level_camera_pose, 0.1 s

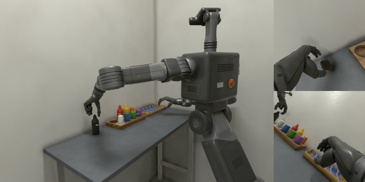R 199 355 1387, -75 64 18, -62 -77 13, 31, tips 15 24 124, 21 70 125, 4 70 125, -12 71 122, -28 73 109. L -285 309 1049, 4 100 7, 87 0 -50, 58, tips 16 -10 125, 24 -83 125, 6 -83 125, -10 -40 66, -21 -39 59. Base. Camera 448, 0 16 99, 100 3 0
R550589597425564518438423513031t500500500i500500500m500500500r500500500l500500500 L429577512504600507587500450058t500500500i500500500m500500500r500500500l500500500 B500500500

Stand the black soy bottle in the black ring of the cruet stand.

Rm500501500 L429582512504600507587500450058i500501500l500499499
